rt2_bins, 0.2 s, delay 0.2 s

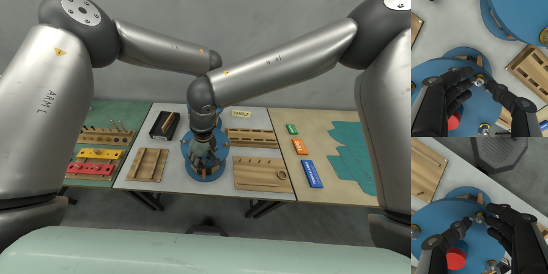R 403 26 198, 0 -1 -100, -59 81 0, 23, tips 0 -22 145, 23 20 146, 0 19 147, -23 20 146. L 596 24 198, -1 0 -100, 56 -83 0, 22, tips 0 21 145, 23 -19 146, 0 -19 146, -23 -20 146. Base. Camera 133 4 679, 62 3 -78, 5 -100 0

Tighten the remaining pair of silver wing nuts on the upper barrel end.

0 128 128 144 128 128 139 139 128 124 129 128 133 128 128 133 128 128 133 128 127 129 146 128 128 140 139 128 133 128 128 123 128 128 122 128 128 122 128 128 128 128
